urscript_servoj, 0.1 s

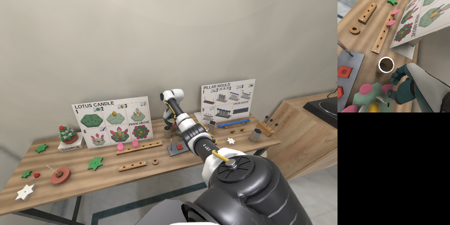R joints 39 30 55 34 -92 -61, 481 -480 78, -31 -28 -91, 62 66 -42, 18, tips 15 30 124, 23 63 125, 6 63 125, -10 40 66, -21 39 59. Torso joints 460. Base. Head -42 42. Camera 55 -61 728, 55 -49 -68, -66 -75 0
servoj([0.6729, 0.5149, 0.9578, 0.5993, -1.6116, -1.0727])
rq_move(207)
set_thumb([0.015, 0.030, 0.124])
set_index([0.023, 0.063, 0.125])
set_middle([0.006, 0.063, 0.125])
set_ring([-0.010, 0.040, 0.066])
set_little([-0.021, 0.039, 0.059])
set_torso([0.460])
set_base([0.000, 0.000, 0.0000])
set_head([-0.7251, 0.7382])

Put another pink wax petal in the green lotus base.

servoj([0.6522, 0.5277, 1.1079, 0.6195, -1.7112, -0.9523])
set_middle([0.006, 0.064, 0.125])
set_base([0.000, 0.000, -0.0004])
set_head([-0.7222, 0.7384])
